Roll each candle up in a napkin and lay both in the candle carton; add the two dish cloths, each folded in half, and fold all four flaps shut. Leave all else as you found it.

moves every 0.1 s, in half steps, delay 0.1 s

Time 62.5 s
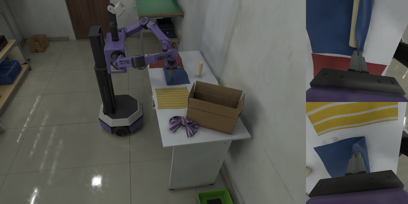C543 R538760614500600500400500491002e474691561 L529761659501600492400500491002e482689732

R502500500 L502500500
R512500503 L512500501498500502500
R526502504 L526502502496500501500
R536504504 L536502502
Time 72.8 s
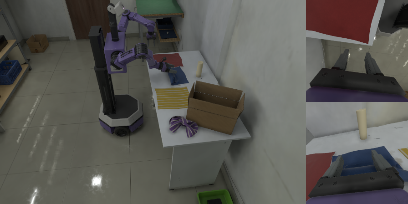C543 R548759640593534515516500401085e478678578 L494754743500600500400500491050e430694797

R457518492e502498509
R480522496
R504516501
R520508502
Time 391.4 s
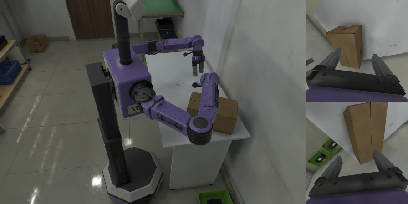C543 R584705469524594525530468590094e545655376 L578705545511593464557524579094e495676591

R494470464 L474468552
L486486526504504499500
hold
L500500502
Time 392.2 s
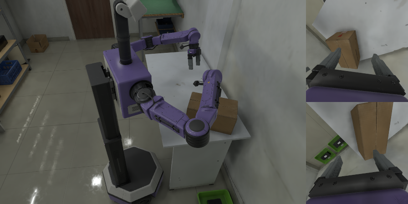C543 R583699462521596520531474591094e542654373 L573699555511594469562518577094e490671596

hold
hold
hold
hold
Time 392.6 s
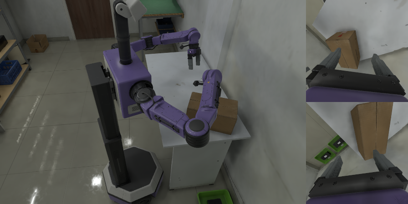C543 R583699462521596520531474591094e542654373 L573699555511594469562518577094e490671596

hold
hold
hold
hold
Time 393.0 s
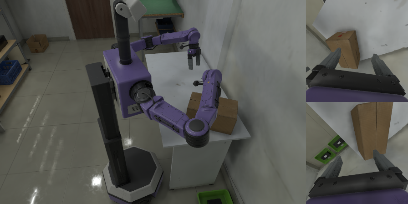C543 R583699462521596520531474591094e542654373 L573699555511594469562518577094e490671596

hold
hold
hold
hold
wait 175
done
